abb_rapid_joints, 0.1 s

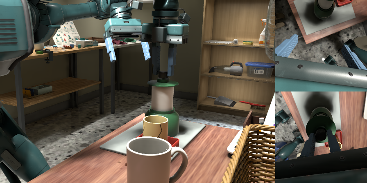R joints 120 -2 -127 62 -45 76 156, 530 12 180, 0 1 -100, 95 -30 0, 30. L joints 105 62 -92 128 93 -66 19, 411 146 194, 32 -38 -87, -76 -65 0, 109. Torso joints 290. Camera 618 -770 318, -19 95 -24, 98 20 2
T_ROB_R: MoveAbsJ [119.7,-2.3,-126.8,62.3,-44.7,75.5,156.0], vmax, fine, tool0;
T_ROB_R: g_MoveTo 29.7;
T_ROB_L: MoveAbsJ [104.7,61.6,-91.5,128.3,93.2,-66.4,19.0], vmax, fine, tool0;
T_ROB_L: g_MoveTo 109.2;
Set_torso [290.1];

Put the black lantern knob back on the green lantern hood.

T_ROB_R: g_MoveTo 37.6;
